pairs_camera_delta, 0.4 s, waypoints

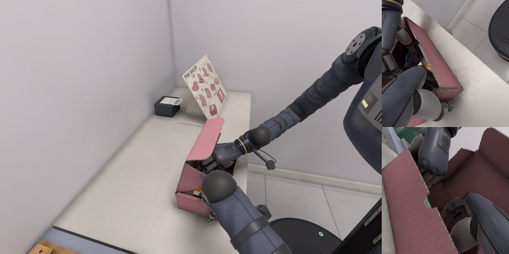R 61 162 652, -55 68 47, -74 -14 -66, 42, tips 15 18 125, 21 75 125, 4 75 125, -12 75 122, -27 78 109. L 60 262 547, -24 86 44, -35 35 -87, 8, tips 15 -37 124, 20 -58 120, 5 -61 122, -12 -62 120, -27 -64 109. Base. Camera 543, -4 -83 -56

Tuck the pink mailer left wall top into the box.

R: position x=-1 y=+1 z=+0 rotation rx=+0.0 ry=+0.0 rz=-0.1 grip=+1 thumb thumb_x=+0 thumb_y=+0 thumb_z=-1 index index_x=+0 index_y=+0 index_z=+0 middle middle_x=+0 middle_y=+0 middle_z=+0 ring ring_x=+0 ring_y=+0 ring_z=+0 little little_x=+0 little_y=+0 little_z=+0 | L: position x=-1 y=-2 z=-3 rotation rx=+7.7 ry=+1.3 rz=-2.6 grip=+36 thumb thumb_x=+0 thumb_y=+16 thumb_z=+0 index index_x=+2 index_y=-28 index_z=+5 middle middle_x=+0 middle_y=-13 middle_z=+2 ring ring_x=+0 ring_y=-10 ring_z=+1 little little_x=-1 little_y=-11 little_z=+0 | base forward=+0 left=+0 turn_left=+0.0
